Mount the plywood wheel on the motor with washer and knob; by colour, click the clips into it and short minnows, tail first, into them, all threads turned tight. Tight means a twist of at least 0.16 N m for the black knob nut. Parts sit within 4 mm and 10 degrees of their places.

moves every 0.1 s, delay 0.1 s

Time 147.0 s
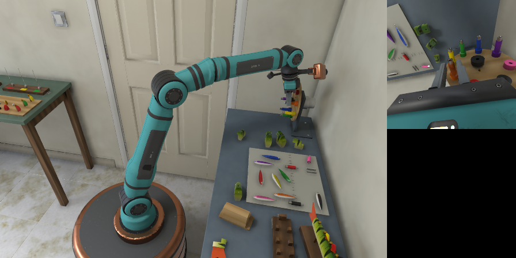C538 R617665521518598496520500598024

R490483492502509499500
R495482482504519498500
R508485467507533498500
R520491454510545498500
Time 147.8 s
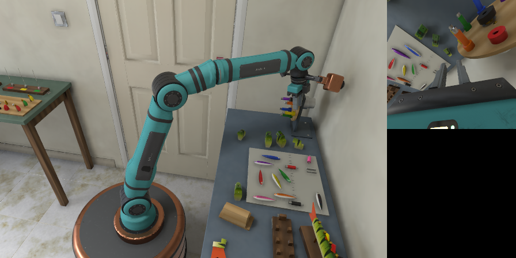C538 R623661503518598498575487565024

R524563445507554508500
R521569447506552509500
R518571452504548509500
R516568457503543509500
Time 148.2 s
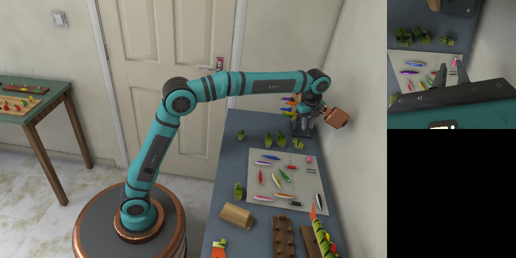C538 R631680484509600499599491506024

R512560468501532507500
R508549478501521504500
R503531489500511502500
R500515495
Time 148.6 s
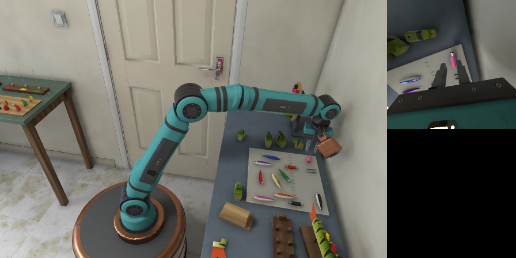C538 R636701473501600500594499466024

R499504498
hold
hold
hold
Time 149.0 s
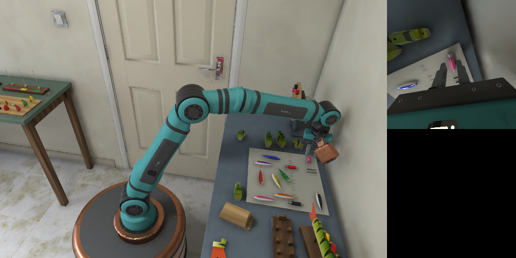C538 R637705471500600500592500462024

R499506500500500500505
R500512500
R500517500
R500516499
R499510499
